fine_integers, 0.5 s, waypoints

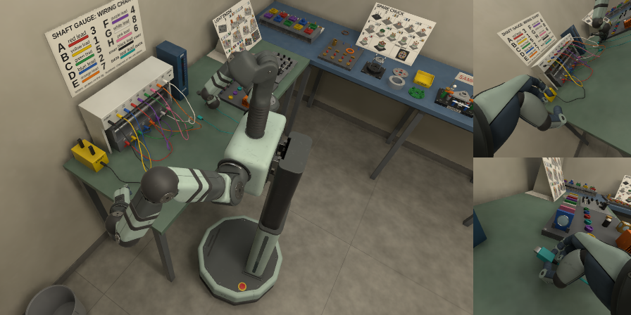R 447 -511 876, 56 -17 -81, -29 -96 0, 7, tips 15 25 90, 15 51 92, 6 37 59, -8 34 52. L 393 300 1101, 5 -41 -91, -68 66 -33, 13, tips 14 -21 90, 14 -58 91, 5 -36 63, -8 -34 56. Base. Camera -81 738 2106, 15 -60 -79, -93 -35 8
44690,-51126,87612,28748,-4244,9294,657,1455,2475,9017,1487,5114,9156,562,3670,5885,-836,3385,5235,39317,29999,110082,10919,-27613,6221,1333,1428,-2131,9046,1442,-5802,9109,495,-3647,6262,-830,-3383,5572,0,0,0

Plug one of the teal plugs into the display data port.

44721,-51141,89096,28737,-4246,9295,0,1530,3574,8524,1691,3961,8546,563,3674,5481,-835,3388,4850,39304,30005,110084,10920,-27610,6224,1330,1451,-2050,9019,1428,-5752,9126,541,-3650,6248,-834,-3403,5521,-4,-15,0
